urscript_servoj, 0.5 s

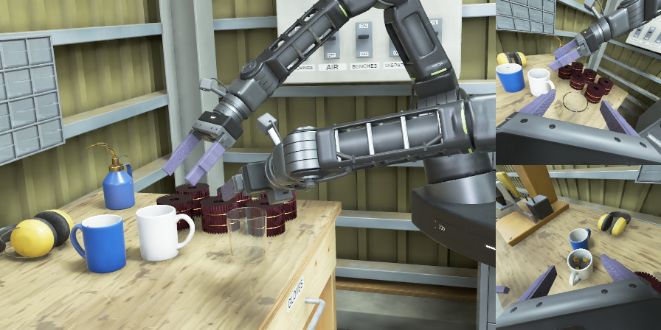R joints -35 17 -57 112 69 16 -88, 640 -326 164, 76 7 -65, 9 -100 0, 101. L joints 21 62 55 81 -1 48 -83, 558 -148 156, -10 -90 -42, -99 11 0, 101. Torso joints 532. Camera 1033 846 467, -41 -88 -23, -90 43 -6
servoj([-0.6173, 0.2962, -0.9895, 1.9521, 1.1960, 0.2865, -1.5391]) # right
rq_move(21) # right
servoj([0.3609, 1.0875, 0.9513, 1.4151, -0.0206, 0.8382, -1.4513]) # left
rq_move(20) # left
set_torso([0.532])

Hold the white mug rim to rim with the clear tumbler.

servoj([-0.7083, 0.2708, -1.0754, 1.9543, 1.0748, 0.2969, -1.4210]) # right
rq_move(0) # right
servoj([0.3618, 1.0643, 0.9613, 1.4050, -0.0129, 0.8641, -1.4362]) # left
rq_move(0) # left
